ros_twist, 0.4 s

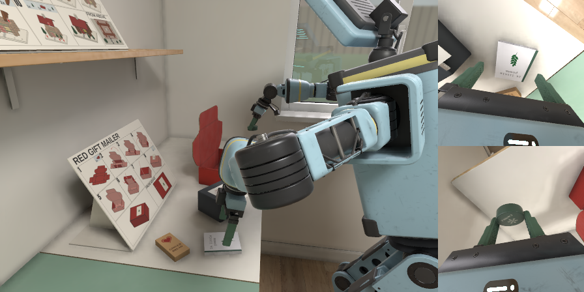R 681 -303 141, 38 13 -92, -32 95 0, 53. L 334 391 54, 15 15 -98, -67 74 1, 110. Base. Camera -56 930 535, 58 -74 -34, -79 -62 2

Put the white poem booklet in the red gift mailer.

right_twist: {linear: {x: 0.000, y: 0.000, z: 0.000}, angular: {x: 0.00, y: 0.00, z: 0.00}}
right_gripper: {position: 0.045}
left_twist: {linear: {x: -0.003, y: 0.010, z: -0.044}, angular: {x: 0.00, y: 0.00, z: 0.01}}
left_gripper: {position: 0.110}
cmd_vel: {linear: {x: 0.000, y: 0.000}, angular: {z: 0.000}}
